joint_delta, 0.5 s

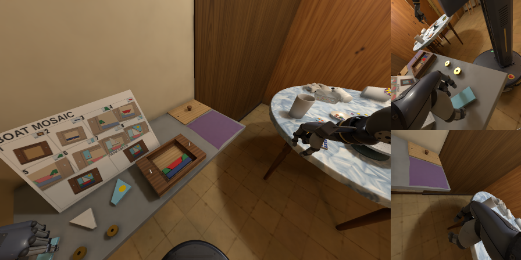R joints 107 94 -93 134 75 -73 42, 416 -358 174, 0 0 -100, 100 0 0, 15, tips 15 26 124, 15 68 125, 7 44 74, -10 40 66, -21 39 59. L joints 84 133 -104 126 122 -70 -93, 166 426 35, 0 0 -100, -28 96 0, 36, tips 15 -12 125, 15 -82 126, 7 -43 74, -10 -40 66, -22 -39 59. Torso joints 606. Base. Camera 133 -1 523, 73 0 -68, -1 -100 0

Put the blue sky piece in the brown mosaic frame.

R500500500500500500500499t500500500i500499500m500500500r500500499l500500499 L503487464489486526486489t500493500i499510500m500500500r500500500l500500500 B500500500
